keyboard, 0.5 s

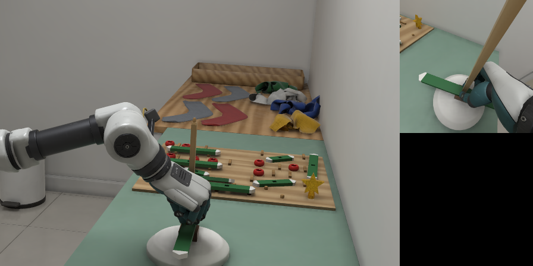R 4 442 977, 4 92 38, 99 2 -14, 2, tips 15 34 124, 16 58 125, 7 45 63, -10 43 56, -22 42 51. Base. Camera 513, 1 27 96, 100 -5 0

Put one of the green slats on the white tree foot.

> z21 thumb -1 -25 3 index -2 24 3 middle 0 -1 7 ring 1 -3 6 little 0 -2 7
